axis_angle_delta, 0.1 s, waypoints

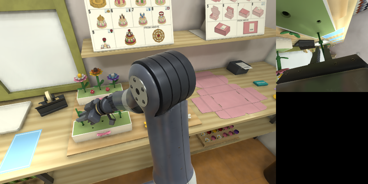R 468 306 129, 22 82 -52, -97 25 -1, 16. Base. Head -14 41. Camera 22 133 634, 73 -18 -66, -24 -97 0

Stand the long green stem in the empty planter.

position: -0.5 -3.4 1.8; rotation: -0.14 -0.99 -0.09 0.2
base: 0.0 0.0 0.0
head: 0.2 0.0
